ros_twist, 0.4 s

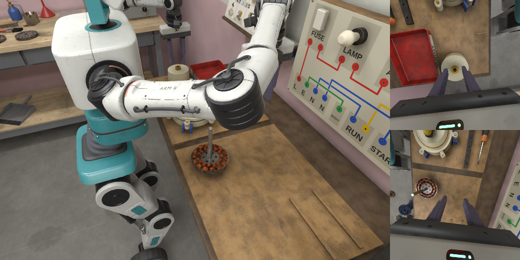R 451 -259 230, 0 0 -100, 100 -3 0, 52. L 360 285 119, 0 0 -100, -100 2 0, 44. Base. Camera 68 -761 649, 25 70 -67, 94 -35 -2

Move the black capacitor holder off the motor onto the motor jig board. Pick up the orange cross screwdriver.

right_twist: {linear: {x: 0.059, y: 0.180, z: -0.102}, angular: {x: 0.00, y: 0.00, z: 0.00}}
right_gripper: {position: 0.052}
left_twist: {linear: {x: -0.022, y: -0.190, z: 0.088}, angular: {x: 0.00, y: 0.00, z: 0.00}}
left_gripper: {position: 0.044}
cmd_vel: {linear: {x: 0.000, y: 0.000}, angular: {z: 0.000}}
